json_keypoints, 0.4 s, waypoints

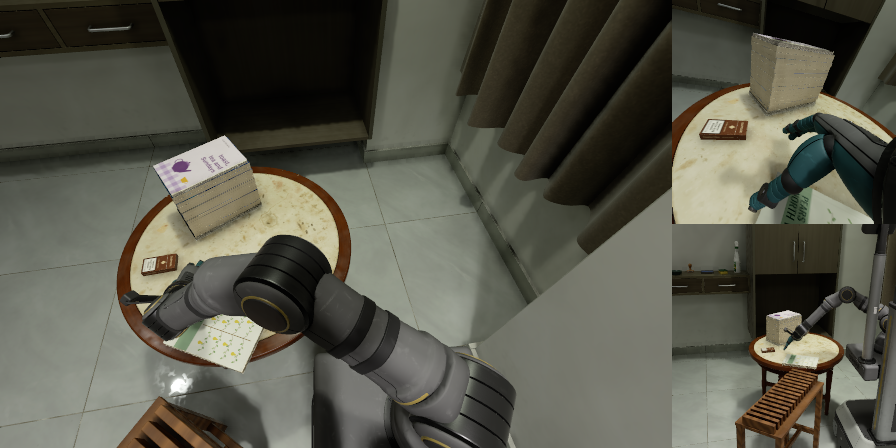R 365 499 544, 19 50 -85, 94 -35 0, 81, tips 13 -10 103, 20 89 104, 5 90 106. Base. Camera 13 157 1230, 60 -3 -80, -5 -100 0
{"arm": {"points": [342.1, 439.0, 645.8, 317.8, 516.5, 544.1, 411.9, 481.0, 544.3], "thumb": [12.8, -10.3, 103.1], "index": [20.5, 89.0, 104.4], "middle": [5.4, 89.7, 105.6]}, "base": [0.0, 0.0, 0.000]}

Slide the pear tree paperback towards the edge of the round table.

{"arm": {"points": [342.6, 438.5, 645.9, 318.3, 516.1, 544.3, 412.4, 480.6, 544.5], "thumb": [12.9, -10.5, 103.0], "index": [20.4, 89.0, 104.4], "middle": [5.3, 89.9, 105.5]}, "base": [-14.5, 8.4, 0.068]}
